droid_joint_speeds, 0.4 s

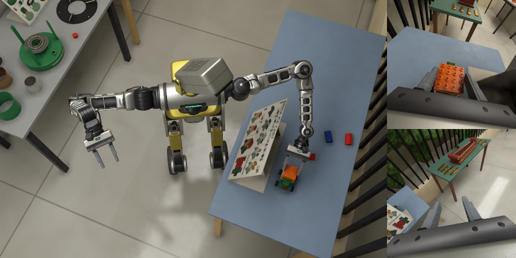R joints 136 95 -85 120 -75 81 12, 374 -356 490, 77 28 -57, 34 -94 0, 50. L joints 79 107 -115 107 -16 21 -96, 370 446 121, 73 -38 -57, -46 -89 1, 63. Torso joints 389. Base. Camera 924 -5 1914, -42 0 -91, 9 100 -4

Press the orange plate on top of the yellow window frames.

[0.00, 0.00, 0.00, 0.00, 0.00, 0.00, 0.00, 0.55, 0.06, -0.02, -0.08, -0.03, 0.06, -0.01, -0.07, 0.52, 0.000, 0.000, 0.000, 0.000]
